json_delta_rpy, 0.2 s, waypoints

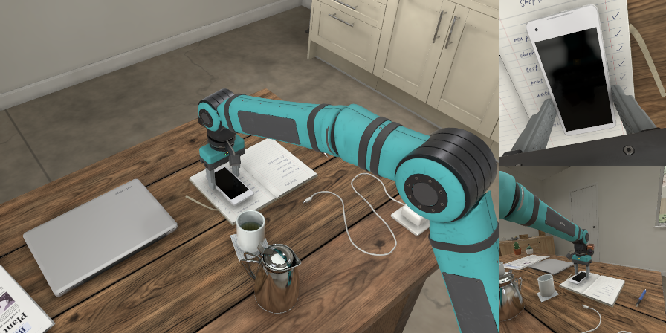R 893 113 29, 0 0 -100, -1 100 0, 67. Camera 140 590 895, 59 -44 -68, -61 -80 -1

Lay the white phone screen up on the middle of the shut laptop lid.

{"arm": {"position": {"x": 5.2, "y": 29.1, "z": 28.6}, "rotation": {"roll": 0.0, "pitch": 0.1, "yaw": 0.0}, "grip": 0.48}}
